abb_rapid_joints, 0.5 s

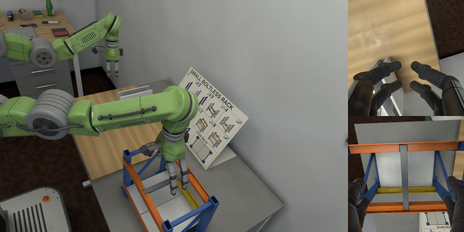R joints 32 20 70 20 124 143 3, 530 -474 269, 0 0 -100, 1 100 0, 126, tips 18 -74 147, 18 73 146, -18 74 146, -18 -73 146. L joints -1 27 28 61 112 157 3, 605 185 197, -1 1 -100, 34 94 0, 14, tips 18 15 147, 18 -15 147, -18 -15 147, -18 15 146. Torso joints 783. Base. Camera 252 -826 872, 46 60 -65, 85 -51 13
T_ROB_R: MoveAbsJ [31.7,20.4,70.1,20.1,123.8,143.0,2.5], vmax, fine, tool0;
T_ROB_R: g_MoveTo 126.1;
T_ROB_R: Set_thumb [18.5,-74.2,146.6];
T_ROB_R: Set_index [18.4,73.4,146.4];
T_ROB_R: Set_middle [-18.4,74.0,146.4];
T_ROB_R: Set_ring [-18.4,-73.1,146.4];
T_ROB_L: MoveAbsJ [-1.4,26.8,27.8,61.0,112.0,156.8,3.4], vmax, fine, tool0;
T_ROB_L: g_MoveTo 14.2;
T_ROB_L: Set_thumb [18.4,15.0,146.8];
T_ROB_L: Set_index [18.4,-15.2,146.8];
T_ROB_L: Set_middle [-18.4,-14.6,146.8];
T_ROB_L: Set_ring [-18.4,14.9,146.4];
Set_torso [782.5];
Set_base [0.0,0.0,0.0];

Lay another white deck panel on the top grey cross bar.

T_ROB_R: MoveAbsJ [31.7,20.3,70.4,20.0,123.7,143.1,2.4], vmax, fine, tool0;
T_ROB_R: Set_thumb [18.5,-73.4,146.6];
T_ROB_R: Set_index [18.4,73.6,146.3];
T_ROB_R: Set_middle [-18.4,74.4,146.0];
T_ROB_R: Set_ring [-18.4,-73.6,146.2];
T_ROB_L: MoveAbsJ [-7.8,42.2,5.8,60.2,127.3,138.2,43.6], vmax, fine, tool0;
T_ROB_L: g_MoveTo 13.6;
T_ROB_L: Set_index [18.4,-15.1,146.9];
T_ROB_L: Set_middle [-18.4,-14.5,146.8];
T_ROB_L: Set_ring [-18.4,15.1,146.5];
Set_base [0.1,0.0,0.0];
